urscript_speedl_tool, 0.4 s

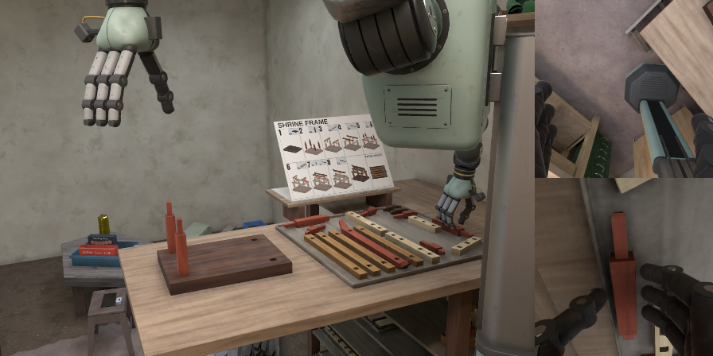R 563 512 1441, -6 99 14, -93 -1 -36, 31, tips 0 -25 145, 23 24 146, 0 24 147, -23 24 147. L -200 73 752, 0 100 0, 44 0 90, 126, tips 0 76 145, 23 -74 147, 0 -74 147, -23 -74 147. Base. Camera 559, -1 24 97, 100 3 0

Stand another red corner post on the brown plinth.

speedl(in_tool([0.006, 0.001, 0.034, 0.00, 0.00, 0.00]), a=5) # right
rq_move(191) # right
set_thumb([0.000, 0.000, 0.000]) # right
set_index([0.000, 0.000, 0.000]) # right
set_middle([0.000, 0.000, 0.000]) # right
set_ring([0.000, 0.000, 0.000]) # right
speedl(in_tool([-0.001, 0.000, 0.000, 0.00, 0.00, 0.00]), a=5) # left
rq_move(0) # left
set_thumb([0.000, 0.000, 0.000]) # left
set_index([0.000, 0.000, 0.000]) # left
set_middle([0.000, 0.000, 0.000]) # left
set_ring([0.000, 0.000, 0.000]) # left
set_base([0.000, 0.000, 0.000])
